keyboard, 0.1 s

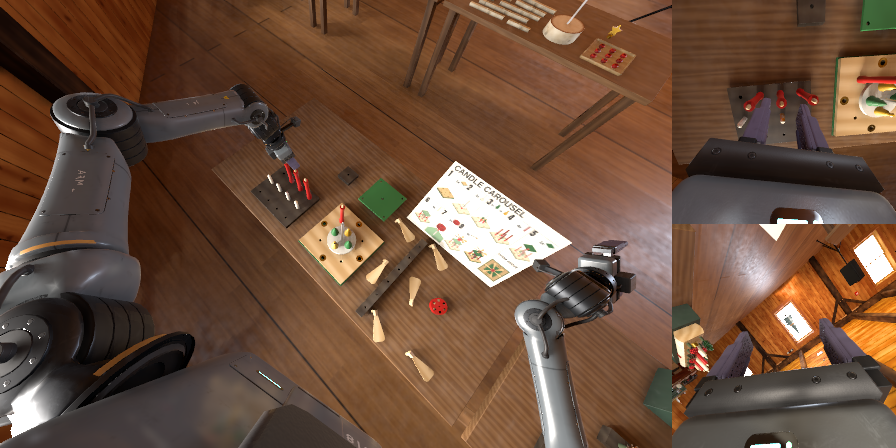R 651 520 98, 89 31 32, -15 -48 87, 94. L -162 692 520, 23 97 12, 49 -1 -87, 38. Base. Head 30 69. Camera 917, 0 93 36, 100 0 0

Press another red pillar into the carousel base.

L> a10 r1 w11
